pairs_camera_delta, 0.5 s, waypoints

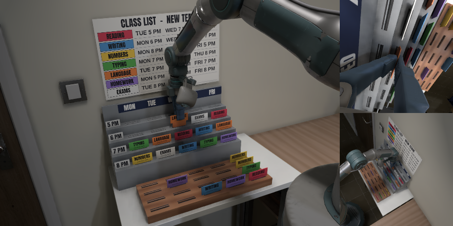R 41 14 1039, 6 90 43, 35 38 -86, 1. Camera 591, -7 -92 -39

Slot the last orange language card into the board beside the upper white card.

position x=+1 y=+15 z=+6 rotation rx=-0.1 ry=+0.0 rz=+0.0 grip=-1
